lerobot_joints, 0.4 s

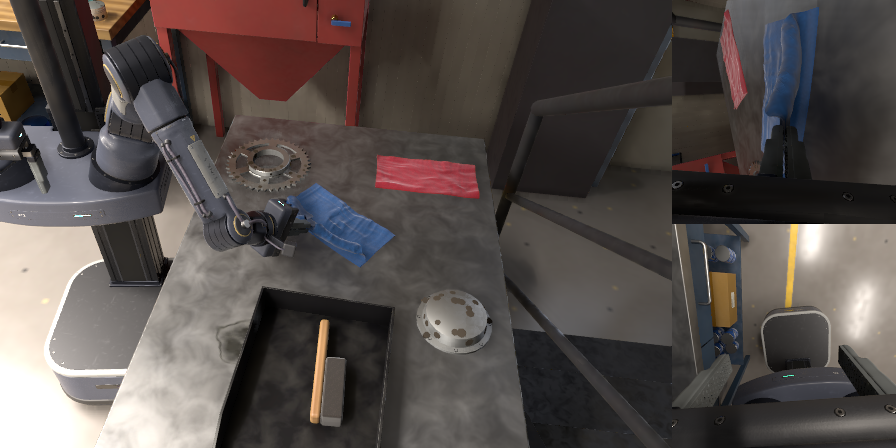R joints -42 31 8 82 -17 84 54, 373 58 245, 0 0 -100, 0 -100 0, 110. L joints 3 41 -42 96 -54 65 45, 298 578 64, -58 61 -54, 37 -39 -84, 2. Torso joints 518. Camera 1137 570 903, -71 7 -70, 5 100 4
{"right_j1.pos": -42.2, "right_j2.pos": 30.5, "right_j3.pos": 7.9, "right_j4.pos": 81.8, "right_j5.pos": -17.0, "right_j6.pos": 83.9, "right_j7.pos": 53.7, "right_grip.pos": 100, "left_j1.pos": 3.0, "left_j2.pos": 41.1, "left_j3.pos": -41.6, "left_j4.pos": 95.9, "left_j5.pos": -53.9, "left_j6.pos": 64.9, "left_j7.pos": 44.9, "left_grip.pos": 2, "t1.pos": 518.2}

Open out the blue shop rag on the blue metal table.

{"right_j1.pos": -42.2, "right_j2.pos": 30.6, "right_j3.pos": 7.9, "right_j4.pos": 81.8, "right_j5.pos": -17.0, "right_j6.pos": 83.9, "right_j7.pos": 53.7, "right_grip.pos": 100, "left_j1.pos": 3.1, "left_j2.pos": 35.3, "left_j3.pos": -37.4, "left_j4.pos": 95.3, "left_j5.pos": -47.4, "left_j6.pos": 64.0, "left_j7.pos": 39.8, "left_grip.pos": 0, "t1.pos": 518.1}
